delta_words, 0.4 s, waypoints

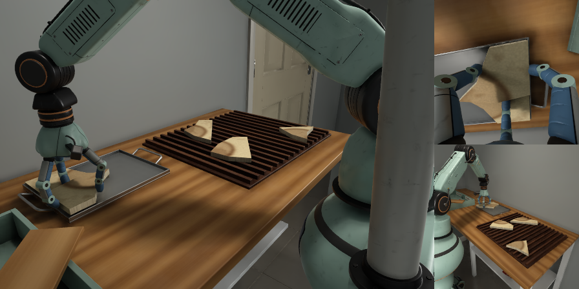R -313 329 560, 0 100 1, -98 0 -21, 85, tips 0 -54 146, 43 23 146, -43 23 146. Base. Camera 1261, 0 38 93, 100 1 0

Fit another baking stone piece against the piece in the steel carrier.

R left 2 away 2 close 15t500534492i462475485m538475485 B500499500
